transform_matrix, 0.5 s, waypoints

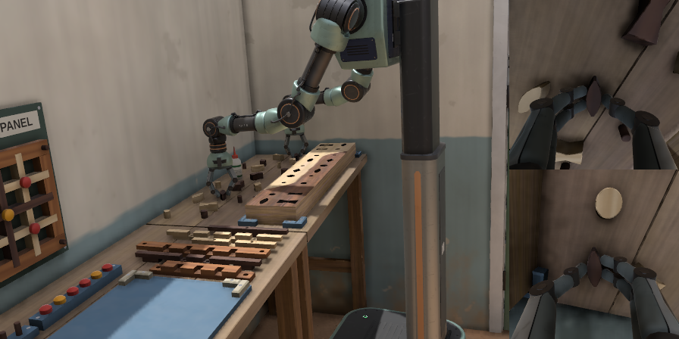R 518 -394 28, 0 0 -100, 91 42 0, 19, tips 0 -18 146, 12 17 147, -12 17 147. L 546 201 26, 0 0 -100, -86 -51 0, 20, tips 0 19 146, 12 -18 147, -12 -18 147. Base. Camera -443 1726 534, 47 -85 -23, -88 -47 -9
right matrix: -0.425 0.905 -0.005 0.518 0.905 0.425 0.000 -0.394 0.002 -0.004 -1.000 0.028; gripper: 0.019; thumb: 0.000 -0.018 0.146; index: 0.012 0.017 0.147; middle: -0.012 0.017 0.147
left matrix: 0.510 -0.860 0.003 0.546 -0.860 -0.510 0.002 0.201 0.000 -0.003 -1.000 0.026; gripper: 0.020; thumb: 0.000 0.019 0.146; index: 0.012 -0.018 0.147; middle: -0.012 -0.018 0.147
base: 0.000 0.000 0.000

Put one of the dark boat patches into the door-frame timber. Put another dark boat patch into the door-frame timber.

right matrix: -0.361 0.933 0.002 0.510 0.933 0.361 0.016 -0.380 0.014 0.007 -1.000 0.054; gripper: 0.002; thumb: 0.000 -0.011 0.143; index: 0.012 0.011 0.145; middle: -0.012 0.012 0.145
left matrix: 0.441 -0.898 0.000 0.552 -0.898 -0.441 -0.012 0.197 0.010 0.005 -1.000 0.051; gripper: 0.002; thumb: 0.000 0.011 0.143; index: 0.012 -0.013 0.145; middle: -0.012 -0.014 0.146
